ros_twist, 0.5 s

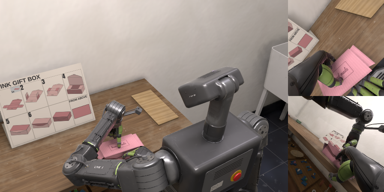R 380 79 11, 60 39 -70, 60 37 71, 33, tips 15 13 125, 15 80 126, 6 44 74, -10 40 66, -21 39 60. L 477 86 61, -31 8 -95, -92 24 32, 38, tips 14 -12 124, 15 -85 125, 6 -44 73, -10 -41 65, -21 -39 59. Base. Camera -503 637 1166, 66 -46 -60, -54 -84 5

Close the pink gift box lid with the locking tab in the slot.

right_twist: {linear: {x: 0.003, y: -0.002, z: -0.004}, angular: {x: 0.00, y: 0.00, z: 0.00}}
right_gripper: {position: 0.037}
right_thumb: {thumb_x: 0.000, thumb_y: 0.000, thumb_z: 0.000}
right_index: {index_x: 0.000, index_y: 0.000, index_z: 0.000}
right_middle: {middle_x: 0.000, middle_y: 0.000, middle_z: 0.000}
right_ring: {ring_x: 0.000, ring_y: 0.000, ring_z: 0.000}
right_little: {little_x: 0.000, little_y: 0.000, little_z: 0.000}
left_twist: {linear: {x: 0.001, y: 0.001, z: -0.002}, angular: {x: 0.01, y: -0.03, z: 0.00}}
left_gripper: {position: 0.036}
left_thumb: {thumb_x: 0.000, thumb_y: 0.000, thumb_z: 0.000}
left_index: {index_x: -0.001, index_y: 0.003, index_z: 0.000}
left_middle: {middle_x: 0.000, middle_y: 0.000, middle_z: 0.000}
left_ring: {ring_x: 0.000, ring_y: 0.000, ring_z: 0.000}
left_little: {little_x: 0.000, little_y: 0.000, little_z: 0.000}
cmd_vel: {linear: {x: 0.000, y: 0.000}, angular: {z: 0.000}}
